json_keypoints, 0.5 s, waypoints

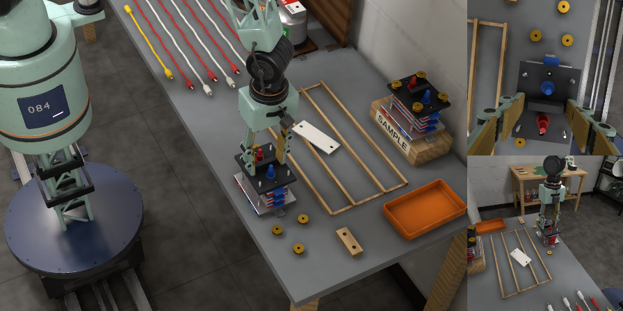R 571 447 128, 0 0 -100, -1 -100 0, 74. Base. Camera 1538 -120 1428, -59 29 -75, 45 89 -1
{"arm": {"points": [571.2, 447.1, 248.0, 571.6, 494.0, 128.0, 570.3, 400.4, 127.9]}, "base": [0.0, 0.0, 0.000]}

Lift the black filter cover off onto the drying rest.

{"arm": {"points": [571.2, 447.1, 250.0, 571.4, 482.4, 130.0, 570.5, 412.0, 129.9]}, "base": [-0.2, 0.2, 0.000]}
